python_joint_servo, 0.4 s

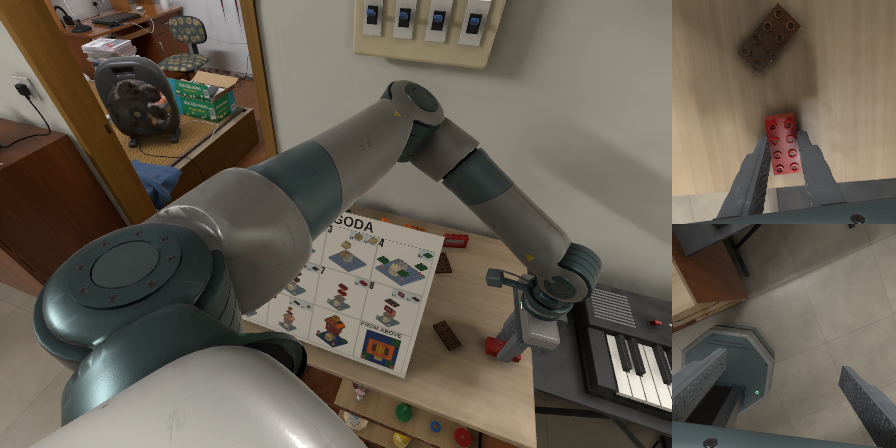R joints 102 62 -85 133 -75 98 -108, 432 -295 1104, 0 0 -100, 0 -100 0, 128. L joints 87 23 -115 101 -98 65 26, 558 84 820, 0 0 -100, 82 57 0, 30. Torso joints 747. Base. Head 52 45. Camera 105 63 1474, 43 56 -71, 79 -61 0
right.servo_j([1.775, 1.077, -1.478, 2.318, -1.313, 1.702, -1.878])
right.gripper.move(0.128)
left.servo_j([1.520, 0.399, -2.008, 1.768, -1.719, 1.136, 0.454])
left.gripper.move(0.030)
torso.move(0.747)
base.move(0.000, 0.000, 0.000)
head.move(0.916, 0.784)

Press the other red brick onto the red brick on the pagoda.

left.servo_j([1.545, 0.414, -1.997, 1.788, -1.698, 1.153, 0.449])
left.gripper.move(0.000)
head.move(0.915, 0.783)
